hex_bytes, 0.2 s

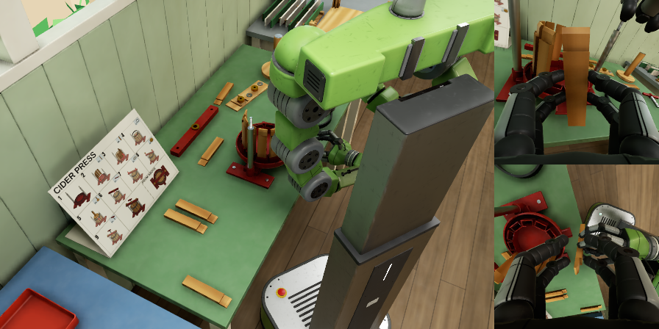R 257 957 1149, 0 100 -1, 74 0 -68, 21, tips 18 -18 147, 18 19 147, -18 19 147, -18 -19 146. L 239 1065 1104, -73 14 67, 61 -30 73, 27, tips 18 21 146, 18 -22 146, -18 -21 146, -18 22 146. Base. Camera 1228, 0 73 68, 100 0 0

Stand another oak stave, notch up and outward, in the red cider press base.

806802801800800800D5B80080080080080080080080080080080080082990683C7B5921A8BE74800800800800800800800800800800800800800800800
